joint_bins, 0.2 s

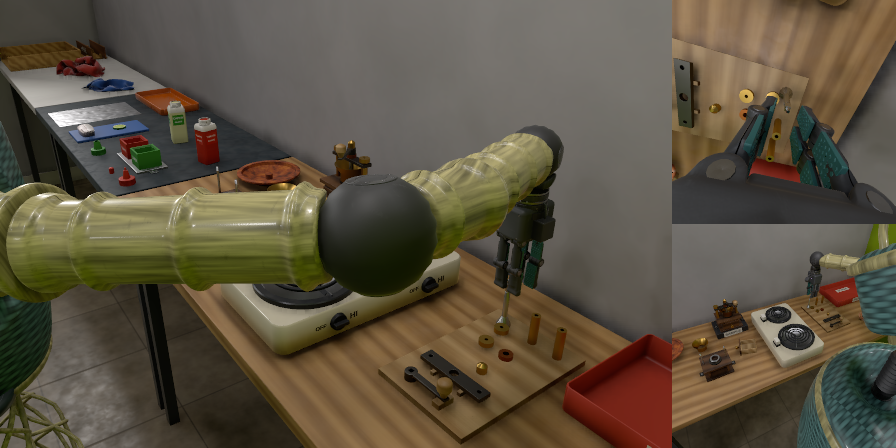R joints 106 58 66 79 100 82 -65, 833 -521 122, 1 0 -100, 99 -10 1, 30. Torso joints 631. Base. Camera 22 -1004 667, 57 69 -44, 77 -64 -1

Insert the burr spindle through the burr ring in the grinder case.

125 127 127 127 128 125 128 68 128 128 128 128
